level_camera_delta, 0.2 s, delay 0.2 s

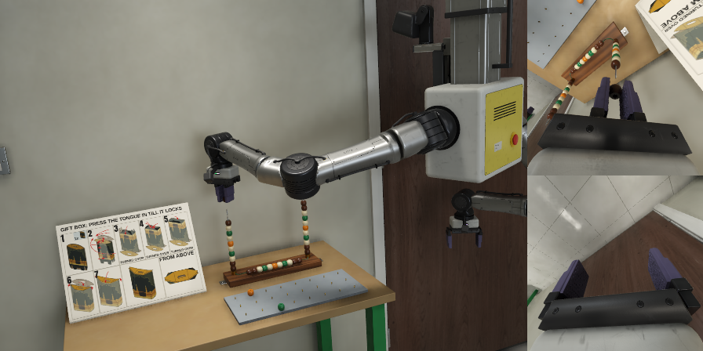R 692 782 1823, 0 100 0, -99 0 14, 94. L -164 452 1584, 1 100 0, -86 1 51, 19. Base. Camera 1503, -2 24 97, 100 9 0

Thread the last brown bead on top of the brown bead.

R500500499 L499504500500500501496 B500500500
